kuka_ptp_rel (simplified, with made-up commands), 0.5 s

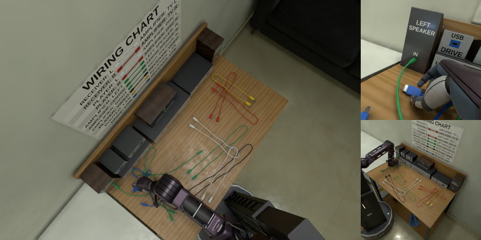R joints 142 68 136 114 -23 -68 -156, 303 -557 17, 57 -15 -81, 26 -90 34, 10, tips 13 25 104, 13 57 105, 5 36 63, -8 34 56, -18 33 50. Torso joints 568. Base. Camera 81 -462 1240, -15 -19 -97, -79 62 0

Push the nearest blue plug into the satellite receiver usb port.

PTP_REL {A1 -0.07, A2 -0.17, A3 -0.08, A4 0.01, A5 0.05, A6 0.29, A7 0.12}
GRIP(6.6)
SET_thumb({thumb_x 0.9, thumb_y 8.0, thumb_z -0.3})
SET_index({index_x 0.1, index_y -3.0, index_z 0.0})
